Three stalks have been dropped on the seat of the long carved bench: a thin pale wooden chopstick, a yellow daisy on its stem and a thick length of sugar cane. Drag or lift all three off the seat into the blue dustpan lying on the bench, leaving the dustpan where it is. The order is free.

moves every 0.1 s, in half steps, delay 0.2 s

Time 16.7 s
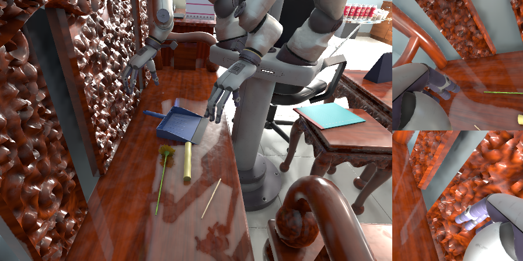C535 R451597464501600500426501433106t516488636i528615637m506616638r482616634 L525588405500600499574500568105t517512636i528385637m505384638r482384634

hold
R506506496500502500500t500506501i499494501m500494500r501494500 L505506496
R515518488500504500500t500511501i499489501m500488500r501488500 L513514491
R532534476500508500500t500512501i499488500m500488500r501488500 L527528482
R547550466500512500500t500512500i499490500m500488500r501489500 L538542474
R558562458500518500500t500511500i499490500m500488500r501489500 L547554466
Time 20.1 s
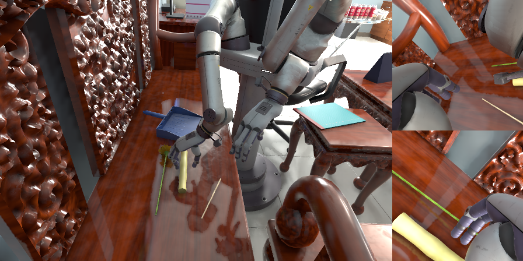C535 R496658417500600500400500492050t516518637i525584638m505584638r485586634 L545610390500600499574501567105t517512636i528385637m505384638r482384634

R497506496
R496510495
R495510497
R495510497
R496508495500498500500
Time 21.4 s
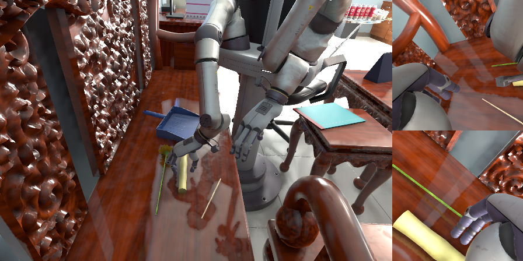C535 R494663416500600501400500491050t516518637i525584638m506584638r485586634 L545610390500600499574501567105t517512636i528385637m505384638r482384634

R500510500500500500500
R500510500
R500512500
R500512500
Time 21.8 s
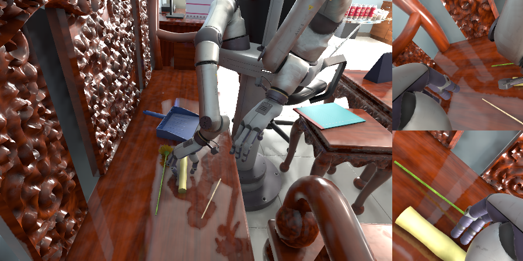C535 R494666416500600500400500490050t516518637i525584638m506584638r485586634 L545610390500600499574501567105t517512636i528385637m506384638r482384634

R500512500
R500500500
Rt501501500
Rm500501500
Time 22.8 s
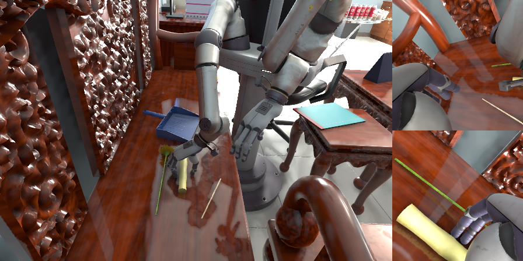C535 R494667416500600500400500491051t516518637i525584638m505585638r485586634 L545610390500600499574501567105t517512636i528385637m505384638r482384634

Rt500504500i500496500m500495500r501494500
Rt500504500i500496500m500495500r501494500
Rt500504500i500496500m500495500r501494500
Rt500504500i500496500m500495500r501494500
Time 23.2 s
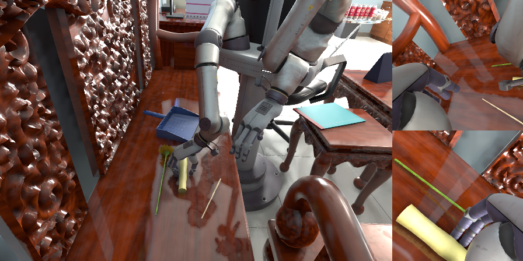C535 R494667416500600500400500491040t516523637i525580638m506580638r486579634 L545610390500600499574501567105t517512636i528385637m506384638r482384634

Rt500504500i500496500m500495500r501494500
Rt500504500i500496500m500495500r501494500
Rt500505500i500496500m500495500r501494500
Rt500501500i500496500m500495500r500499499
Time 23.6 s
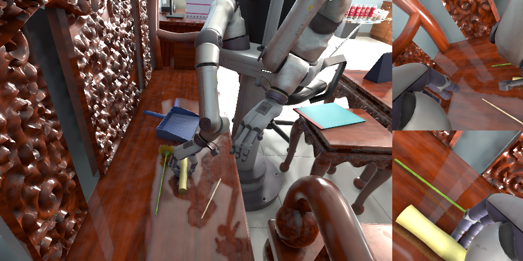C535 R494667416500600500400500491030t517528637i525575638m506573638r486571634 L545610390500600499574501567105t517512636i528385637m506384638r482384634

Ri500496500m500501500r500500499
Rt500509498i500498499m500499499r500498499
Rt501519495i500493498m500496498
Rt502527492i499488496m500492497r500497499
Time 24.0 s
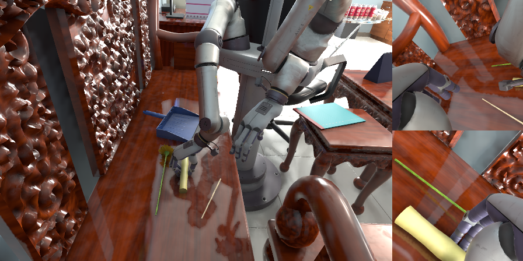C535 R494667416500600500400500491026t517528637i524571638m505570638r487568634 L545610390500600499574501567105t517512636i528385637m505384638r482384634

Rt502525492i499487496r500496499
Ri499486496m500491497r500495498
hold
hold
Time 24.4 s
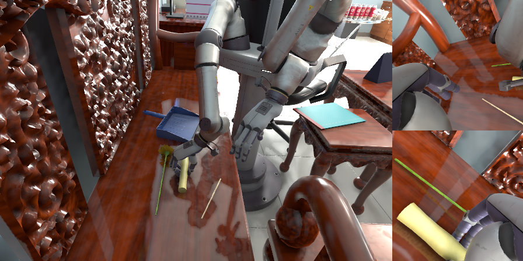C535 R494667416500600500400500491020t517534636i524571638m506569638r487568634 L545610390500600499574501567105t517512636i528385637m505384638r482384634

Ri499486495r500497499
hold
R500498500
R500492500
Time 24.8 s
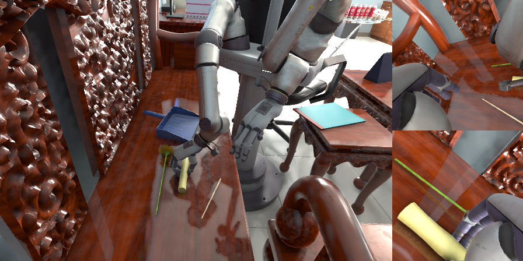C535 R494667416500600500400500491020t518533636i524570638m506568638r487567633 L545610390500600499574501567105t517512636i528385637m505384638r482384634

R500484500
R500474500
R500466500
R500466500
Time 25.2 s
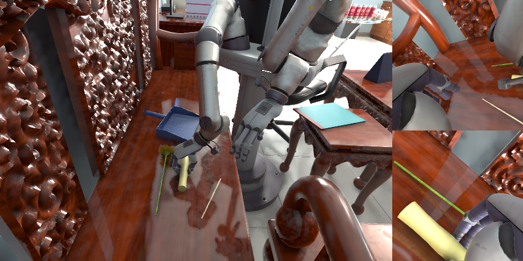C535 R495665416500600500400500491020t518533636i524570637m505568638r487567633 L545610390500600499574501567105t517512636i528385637m505384638r482384634

R500472500t500522493i499487496
hold
hold
hold
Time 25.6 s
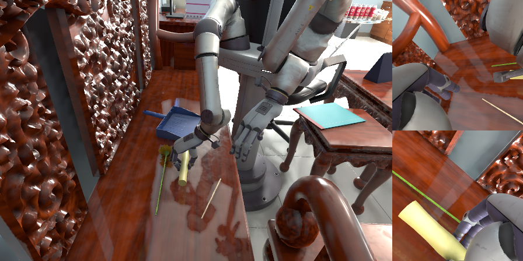C535 R494658416500600500400500491019t518533636i524570637m506568638r487567633 L545610390500600499574501567105t517512636i528385637m505384638r482384634

hold
R500480500
R501462507
R501452532500502500500
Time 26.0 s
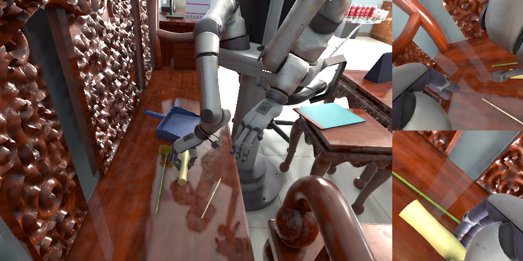C535 R494658416500600500400500491019t518533636i524569637m505568638r487567633 L545610390500600499574501567105t517512636i528385637m506384638r482384634

R504452563500506500500t499522493m500492497r500496499
R506468589502508501500t498514495m500493497r501494498
R506488606502508501500t502509496i500494498m500497499r500498499
R506498611502510501500t502509496m500499500
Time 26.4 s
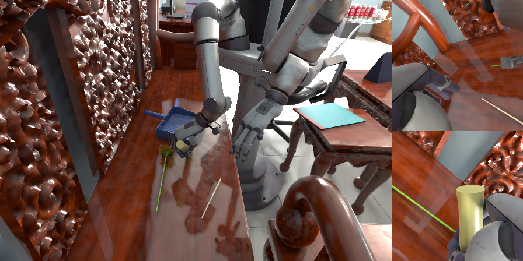C535 R495648425500600499400500493000t517549632i523560635m505561635r487566633 L545610390500600499574501567105t517512636i528385637m506384638r482384634

R505500613502510501500i499493498r500499500
R505500613502510501500t502509497i499492498m500498501
R507502614503512499500m500497500
R506502611502512501500t502511496i499491497m500497499
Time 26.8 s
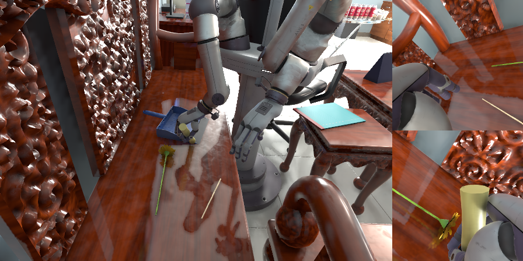C535 R496648449500600499400500500000t518550632i523560635m505560635r487565633 L545610390500600499574501567105t517512636i528385637m505384638r482384634

R506502615502510501500t502512496i499490497m500496499r500498499
R506500611502508501500i499490496
R507504609502508501500t502513495
R505520599500506500500t501507498i499493498m500499500r500500501
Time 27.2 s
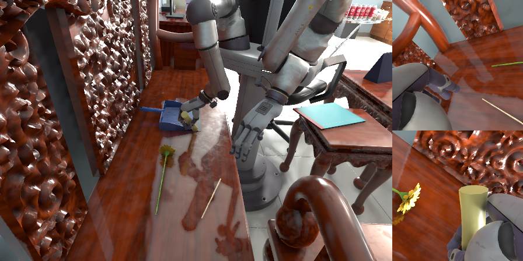C535 R498648473500600500400500507000t518549633i523559636m506557635r487565633 L545610390500600499574501567105t517512636i528385637m505384638r482384634

R503536582500506500500
R503544551t501509496i499491496m500498499
R502540519501500503500t502512495i499490496m500497499r500498499
R501526503t502514493i499489495m500496498r500497499
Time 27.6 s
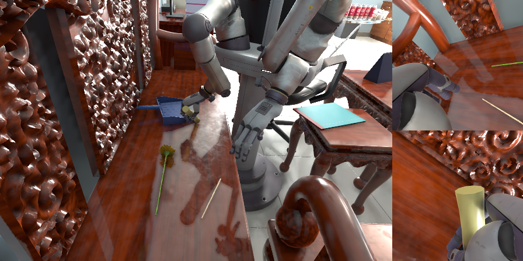C535 R499653493501600500401501512000t517549634i523559637m506557636r487565633 L545610390500600499574501567105t517512636i528385637m506384638r482384634

Rt502511495i499490496m500497499
Rt502508497i499492497m500499499
Rt501501500i500495498m500501500r500501501
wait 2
R500510500t501503499m500499500r500499500
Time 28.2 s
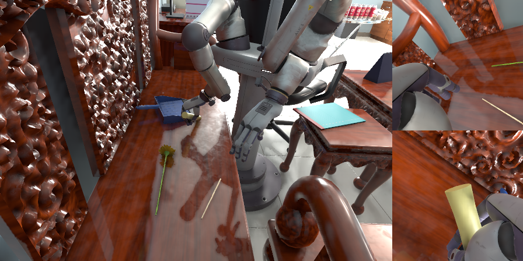C535 R499657494500600500401500512000t517549634i523559637m505557636r487562633 L545610390500600499574501567105t517512636i528385637m505384638r482384634

R500522500i500496499
R499530502
R499530502r500499500
R500526500t501505499i500494498
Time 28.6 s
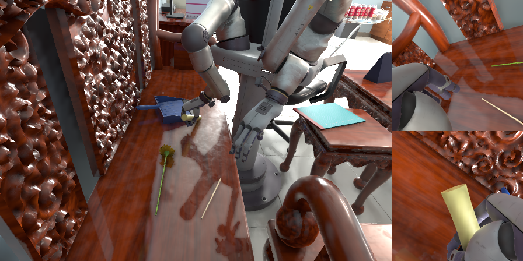C535 R499660493500600500401500512000t517548634i523559637m505557636r487562633 L545610390500600499574501567105t517512636i528385637m506384638r482384634

R500520500t501504499i500495498
R500510500r500499500
Rm500499500
hold
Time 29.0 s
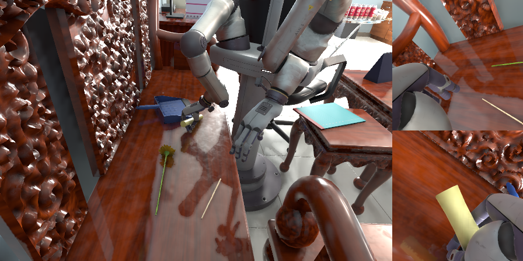C535 R499665494500600500401500512000t517548635i523559637m505557636r487561633 L545610390500600499574501567105t517512636i528385637m505384638r482384634

Rr500499500
hold
Lm500506501r500501500
Rr500499500 Lm500532498r502517502
Lm500560483r505553493
Li500501500m500564468r506573470
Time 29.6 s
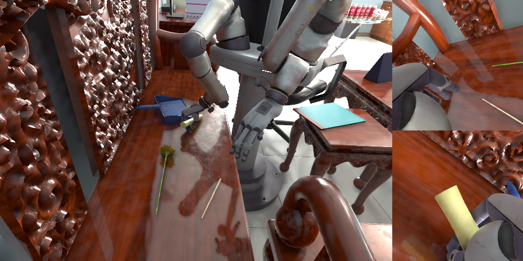C535 R499666494500600500401500512000t517548635i523559637m506556637r487560633 L545610390500600499574501567105t517512636i528385637m505386638r482384634

Lm500545464r505559461
Rr500499500 Lm500520476r502532464
hold
Lr500504491
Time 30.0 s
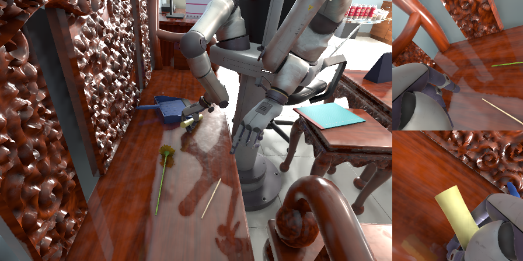C535 R499666494500600500401500512000t517548635i523559637m505556637r488559633 L545610390500600499574501567074t517512636i528386637m505457610r489458610

Rt501503499i500497499 L498502499t500498501i500506501m500501499r500501495
Rt500500499i500499500 L493514496500504500500t500492501i499511501
R500498500t500499500i500501500m500501500r500501500 L485530494500508500500t500488501i499514501
Rt500498500i500502500m500502500r500502500 L471554490500518500500t500489501i499512500
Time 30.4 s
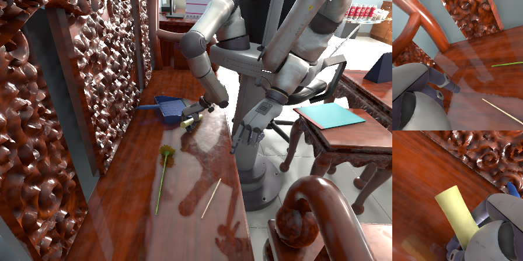C535 R499666494500600500401500512000t517548635i523559637m505556637r488558633 L545610390500600499574501567070t517512636i528388638m506463599r489469590

Rt500498500i500502500m500503500r500503500 L463570485500526500500i499511495
R500498500t500498500i500502500m500503500r500503500 L459576484500532500500i500510487
R500496500t500494501i501506500m500507501r499507500 L461572484500536500500t500497498i500512478
R500486500t499484502i501513500m500514501r499509500 L463572485500536500500t500494498i500511481
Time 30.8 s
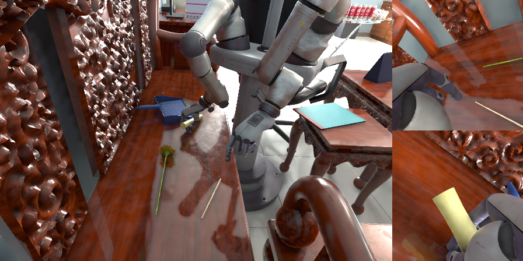C535 R499666494500600500401500512000t517545635i523562637m506558637r487560633 L539621388500600500582500558048t517498639i527405637m505464599r489469588

R500474500t499476501i502519500m500513500r499513500 L463568485499536502500t500491493i499511489
R498454499t499471500i502524499m500517500r499515500 L463570485499536502500t500489485i499511496
R493438496t500476498i502519498m500513500r499512500 L464570486499536502500t500487481i499506499
R475428487t500494500i500504500r499510500 L464574486499536502500t500488485i500505500
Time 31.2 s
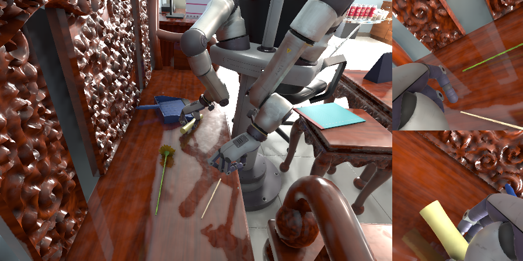C535 R499663494500600500401500512028t517529637i525576638m505571638r486570633 L531637385501600500594499534034t517492635i526420615m505464599r489469588

R455426475t500505500i499495501m500504500 L464578486501534503500t500491491i500504500
R437446465t500509501i499493501 L471578487501528503500t500492495
R426466460 L477578488499522502500t500497499i500502499
R416478457 L481566493499516502500t500494498i499508496m500501497r500501497
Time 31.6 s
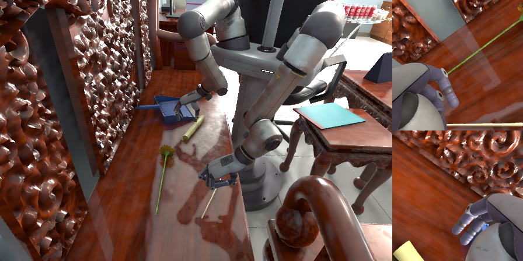C535 R494648491500600500401500512057t516513636i526588637m506584638r485585633 L523653382500600500600500508014t517476616i525428614m506464599r489469588

R412480453 L487550495t500497499i500501500m500500499r500501500
R408480451 L491530495t500496499m500500501r500500501
R408478451 L497512496t500495498i500502499m500500499r500500499
R410480452 Lt500499500i500498501m500500501r500500501
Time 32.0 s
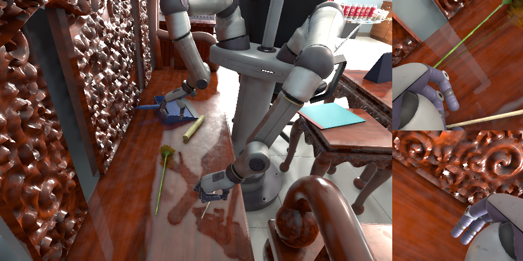C535 R476642481500600500401500512051t517518637i526585637m506585638r485585633 L519667381501600500600499495004t517470613i525434612m505464597r489470586

R414480454 Li500498501r500500501
R429484464500500500500
R448488474
R472494485
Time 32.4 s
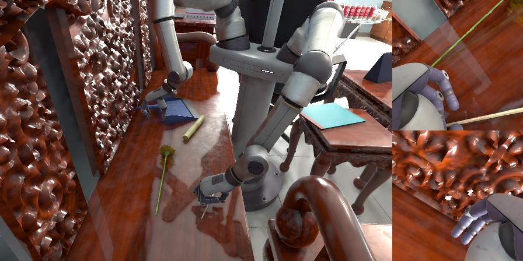C535 R457638471500600500401500512051t517518637i526585637m505585638r485585633 L519668381500600500600500496003t517467612i525431614m505464598r489470588

R489498495
hold
hold
hold
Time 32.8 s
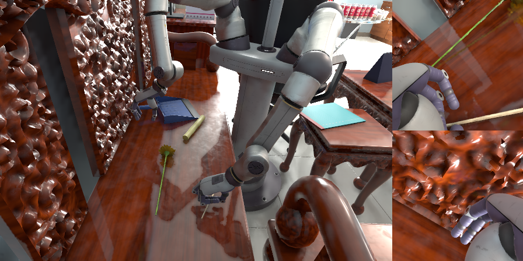C535 R450636467500600500401500512051t517518637i526585637m506585638r485585633 L519668381500600500600500496004t517468613i525430614m505464599r489470588

L500502500
L501508498
L503510499
L503510499
L501510498
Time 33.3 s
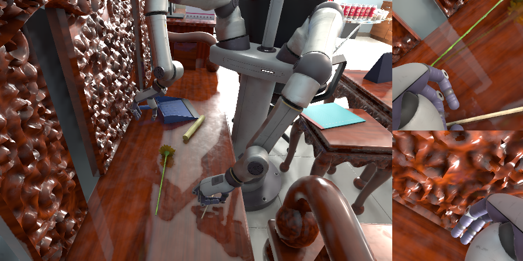C535 R450636467500600500401500512051t517518637i526585637m505585638r485585633 L519669381500600500600500496004t517468613i525430614m506464599r489470588

L500512500
L500512500500502500500
L501510498
L501510498
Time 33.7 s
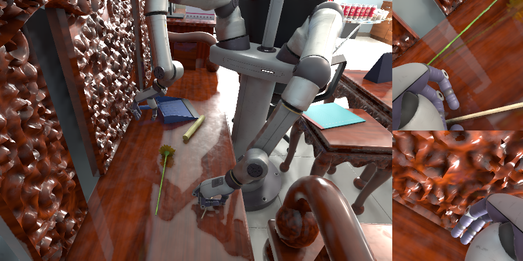C535 R450636467500600500401500512051t517518637i526585637m505585638r485585633 L519671381500600500600500495004t517468613i525430614m506464599r489470588

L499510502
L500510500
L500500500
hold
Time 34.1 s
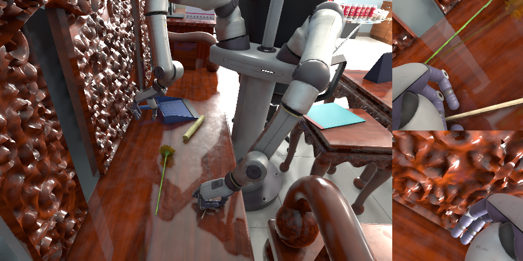C535 R450636467500600500401500512051t517518637i526585637m505585638r485585633 L519673381500600500600500495004t517468613i525431613m506464599r489470588

Li500499501
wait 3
L501500498t500497500i500503500
Lt500495500i500505500
hold
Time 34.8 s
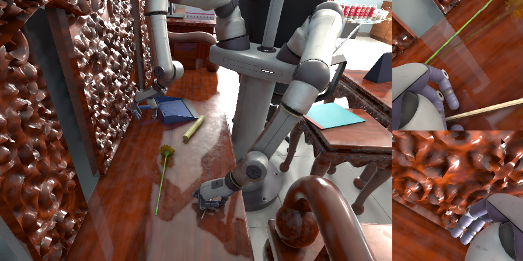C535 R450636467500600500401500512051t517518637i526585637m506585638r485585633 L519673381500600500600500495004t517468613i525430614m506464599r489470588

Lt500497500i500505500
Lt500498500i500505500
Lt500498500i500505500
Lt500497500i500505500
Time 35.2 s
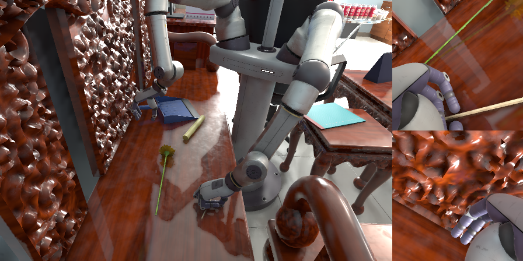C535 R450636467500600500401500512051t517518637i526585637m506585638r485585633 L520673380500600500600500495000t517463613i524437614m506464599r489470588

Lt500497500i500505500
Lt500496500i500504500
Lt500500499i500500499
L500502500i500501499m500501497r500500497
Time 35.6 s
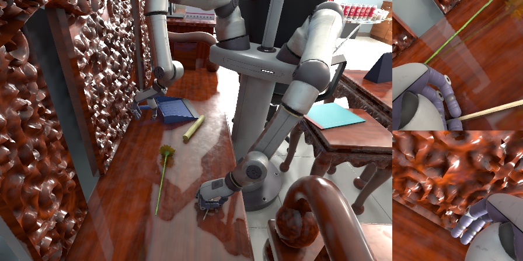C535 R450636467500600500401500512051t517518637i526585637m505585638r485585633 L520673380500600500600500495000t517460613i524443614m506464599r489470588

Lt500500498m500502495r500501495
Lt500498499m500502495
L500502500m500502495r500501495
Lm500501496r500501495
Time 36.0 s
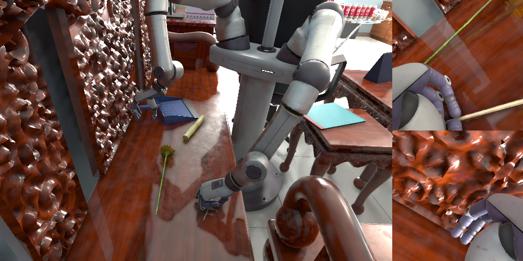C535 R450636467500600500401500512051t517518637i526585637m506585638r485585633 L520673380500600500600500495000t517460612i524443613m505466595r489470585

Li500502499m500500496
hold
hold
L500496500
L502490501
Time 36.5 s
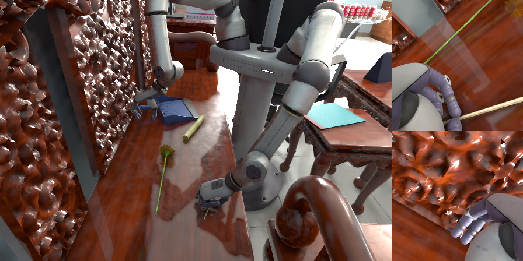C535 R450636467500600500401500512051t517518637i526585637m505585638r485585633 L519673380500600500600500495000t517459613i524443614m506466589r489471579

L500476500
L499468502i500502500r500500499
L499468502
L502472501t500499500i500502499
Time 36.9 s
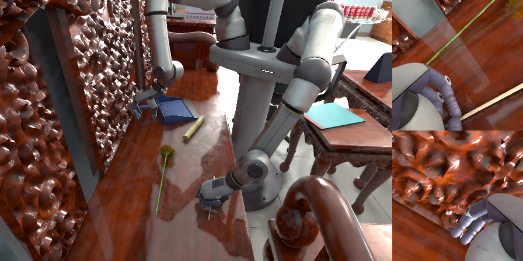C535 R450636467500600500401500512051t517518637i526585637m506585638r485585633 L520671380500600500600500495000t517459612i524444613m506466589r489471579

L500482500
hold
hold
hold
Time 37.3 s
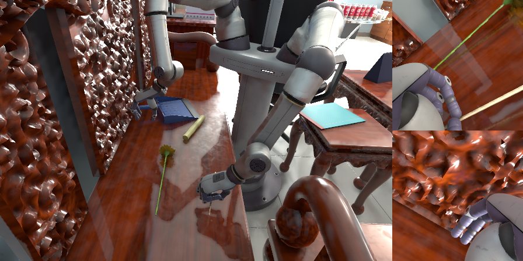C535 R450636467500600500401500512051t517518637i526585637m506585638r485585633 L520665380500600500600500495000t517458613i524444614m506466589r489471578

L500484500
L499466506
L491452527
L484448553500498500500
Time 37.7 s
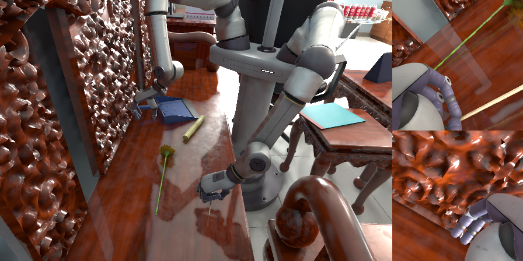C535 R450636467500600500401500512051t517518637i526585637m506585638r485585633 L520664380500600500600500495000t517458613i524444614m506466589r489471578

L478464579500496500500
L473486596501496498500
L472498603501496498500
L470500606501496498500
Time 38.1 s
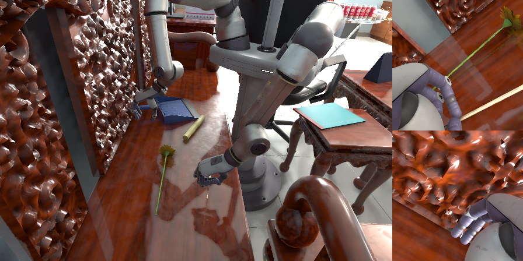C535 R450636467500600500401500512051t517518637i526585637m505585638r485585633 L516654390499600500600501497000t517458613i524444614m506466589r489471578

L470500603501496498500
L469502601501496498500
L471506600501496498500
L472514598500496500500
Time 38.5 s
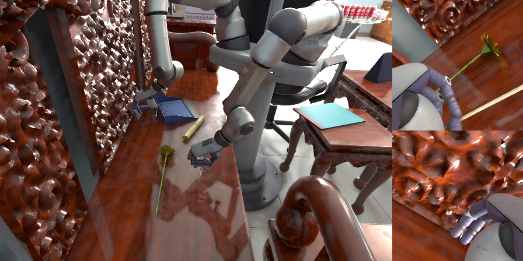C535 R450636467500600500401500512051t517518637i526585637m505585638r485585633 L510654413499600500600501500000t517458613i524444614m506466589r489471578

L475540579
L483566554500498500500
L492570529i500503498
L495556509
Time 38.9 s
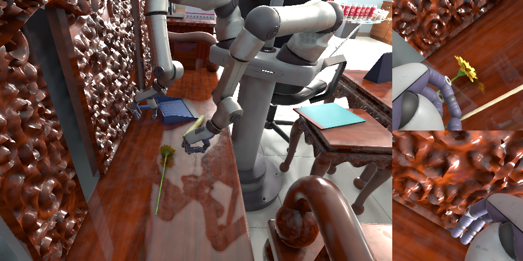C535 R450636467500600500401500512051t517518637i526585637m505585638r485585633 L504658432500600500600500502000t517458613i524444614m506466589r489471578

L498542499
L501528498
L501514498
L500504500
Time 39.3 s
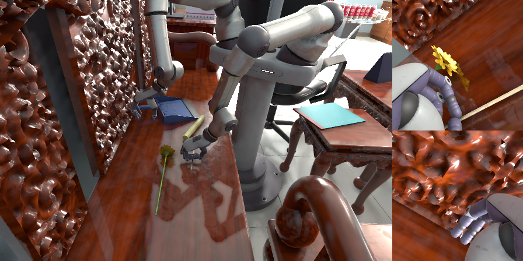C535 R450636467500600500401500512051t517518637i526585637m506585638r485585633 L503671436500600500600500503000t517458613i523444614m506466589r489471578

hold
hold
Rt500499500i500501501m500499500 L500502500
Rt500493501i501508502m500489497r500494499
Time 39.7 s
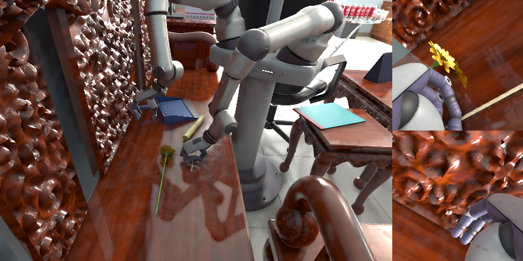C535 R450636467500600500401500512051t517518637i526585637m505585638r485585633 L503672436500600500600500503000t517459613i523444614m505466589r489471578

Rt500482501i502518502m500472487r502476492
Rt500475500i502524500m500461472r503460478
Rt500478498m500468470r503457463
Rt500487498i501511498m500484482r502471466
